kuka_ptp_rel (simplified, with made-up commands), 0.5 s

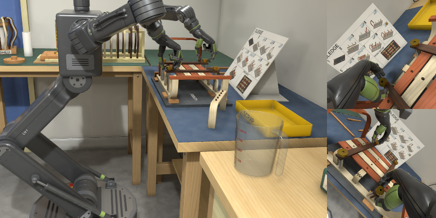R joints 123 47 -108 139 73 -72 85, 371 -115 972, 0 0 -100, 98 20 0, 33, tips 15 23 124, 24 71 126, 6 71 125, -10 41 66, -22 39 60. L joints 103 27 -96 90 74 -65 50, 572 50 973, -1 1 -100, -95 31 1, 33, tips 15 -23 124, 24 -71 125, 6 -71 125, -10 -40 66, -22 -39 59. Torso joints 341. Base. Camera 108 -1483 1264, 17 93 -33, 99 -17 4

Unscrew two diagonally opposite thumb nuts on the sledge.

R: PTP_REL {A1 0.68, A2 -19.03, A3 0.19, A4 -9.04, A5 14.47, A6 -22.68, A7 46.26}
R: GRIP(33.5)
L: PTP_REL {A1 -7.99, A2 -0.37, A3 10.55, A4 -16.61, A5 30.11, A6 -0.15, A7 -69.61}
L: GRIP(33.4)
